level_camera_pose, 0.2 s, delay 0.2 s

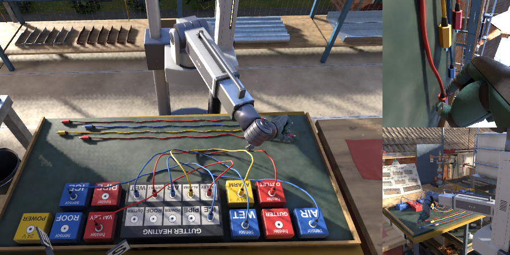R 370 814 638, 79 61 -9, 8 4 100, 0, tips 15 40 121, 16 63 122, 7 32 70, -8 28 64, -17 31 56. Base. Camera 849, 0 77 64, 100 0 0
R593703410579561491508504600000t500500500i500500500m500500500r500500500l500500500 B500500500

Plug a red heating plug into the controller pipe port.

R592699409579561491508504600001t500513495i502483495m500500498r499501498
